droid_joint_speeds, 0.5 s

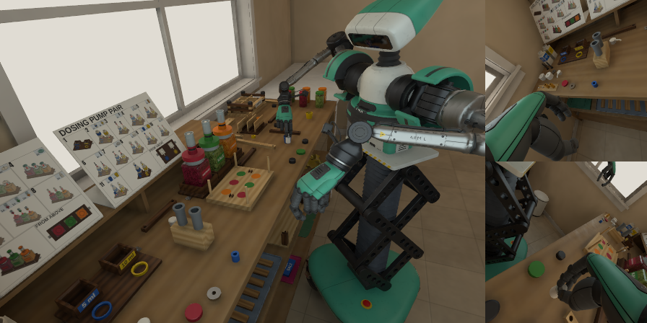R joints 62 125 -87 130 132 -50 -87, 222 -378 88, 0 -1 -100, 39 92 -1, 3, tips 14 38 125, 24 54 126, 6 57 125, -10 40 61, -21 40 55. L joints 114 84 -105 122 71 -64 42, 464 315 206, -1 0 -100, -100 1 1, 38, tips 15 -20 125, 24 -73 125, 7 -73 126, -10 -40 66, -21 -39 60. Torso joints 308. Base. Camera 735 817 670, -19 -85 -48, -96 27 -10

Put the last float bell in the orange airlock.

[0.07, 0.19, 0.62, 0.00, 0.21, -0.26, 0.66, 1.00, 0.001, 0.005, -0.002, 0.000, 0.000, 0.000, 0.000, 0.000, 0.000, 0.000, 0.002, -0.003, -0.001, 0.002, -0.002, 0.00, -0.01, 0.00, 0.00, 0.00, 0.00, 0.00, 0.60, 0.000, 0.000, 0.000, 0.000, 0.000, 0.000, 0.000, 0.000, 0.000, 0.000, 0.000, 0.000, 0.000, 0.000, 0.000, 0.000, 0.000, 0.000, 0.000]
